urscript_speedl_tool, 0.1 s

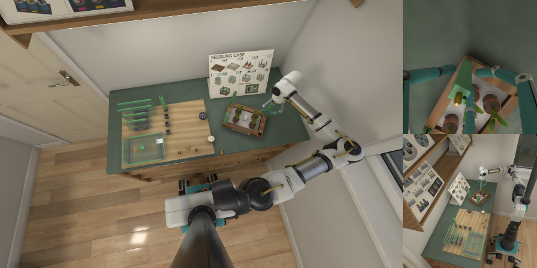R 431 916 518, 1 100 3, -35 3 -94, 33, tips 0 -34 199, 15 9 199, -16 9 199. Base. Camera 1031, -1 93 36, 100 1 0

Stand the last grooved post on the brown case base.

speedl(in_tool([0.000, 0.000, 0.000, 0.00, 0.00, 0.00]), a=5)
rq_move(207)
set_thumb([0.000, 0.000, 0.000])
set_index([0.000, 0.000, 0.000])
set_middle([0.000, 0.000, 0.000])
set_base([0.000, 0.000, 0.00])
